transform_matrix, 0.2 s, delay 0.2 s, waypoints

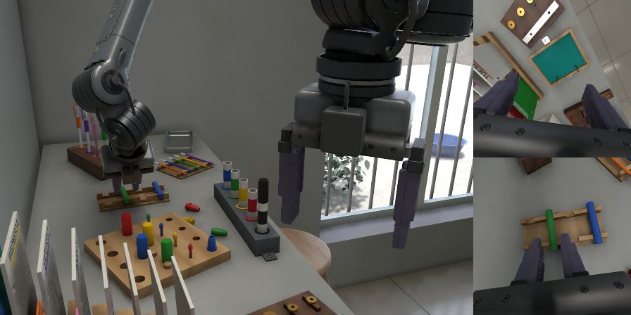R 156 -528 58, -42 -45 -79, -74 68 0, 28. L 463 -12 239, 0 0 -100, 0 100 0, 94. Base. Camera 860 63 442, -85 -40 -34, -43 90 1
right matrix: -0.532 -0.736 -0.418 0.156 -0.582 0.677 -0.451 -0.528 0.615 0.003 -0.789 0.058; gripper: 0.028
left matrix: -1.000 0.000 0.001 0.463 0.000 1.000 0.001 -0.012 -0.001 0.001 -1.000 0.239; gripper: 0.094
base: 0.000 0.000 0.000

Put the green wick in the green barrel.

right matrix: -0.532 -0.737 -0.418 0.155 -0.579 0.676 -0.455 -0.529 0.618 0.000 -0.786 0.039
left matrix: -1.000 0.000 0.000 0.463 0.000 1.000 0.000 -0.012 0.000 0.000 -1.000 0.239
base: 0.000 -0.001 0.001
